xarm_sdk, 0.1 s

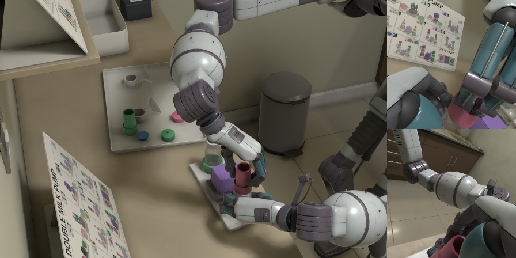R 723 160 152, -5 -2 -100, -53 85 1, 29, tips 21 34 153, 34 83 154, 9 84 154. L 723 167 73, -29 -80 -53, -94 34 -1, 41, tips 21 -27 153, 33 -89 155, 8 -89 154. Base. Camera 1371 1058 1213, -38 -67 -64, -87 50 -1
right.set_servo_cartesian([723.0, 159.8, 151.9, 179.5, -2.9, -147.9])
right.set_gripper_position(209)
right.move_thumb(20.6, 33.7, 152.8)
right.move_index(34.2, 82.7, 154.1)
right.move_middle(9.3, 84.1, 154.2)
left.set_servo_cartesian([723.2, 167.1, 73.5, -179.4, -57.8, -110.5])
left.set_gripper_position(294)
left.move_thumb(21.1, -27.3, 152.8)
left.move_index(33.5, -88.9, 154.7)
left.move_middle(8.4, -88.8, 154.3)
base.move(0.0, 0.0, 0.0)

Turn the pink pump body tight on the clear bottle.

right.set_servo_cartesian([722.5, 159.5, 151.2, 179.0, -2.2, -170.8])
right.set_gripper_position(102)
right.move_thumb(22.8, 46.1, 149.8)
right.move_index(33.1, 76.9, 153.0)
right.move_middle(8.9, 78.1, 152.4)
left.set_servo_cartesian([723.1, 167.2, 73.3, -179.2, -57.9, -110.6])
left.set_gripper_position(187)
left.move_thumb(23.7, -60.3, 142.8)
left.move_index(31.8, -71.4, 150.4)
left.move_middle(7.9, -72.1, 148.9)
base.move(-0.1, 0.1, 0.0)
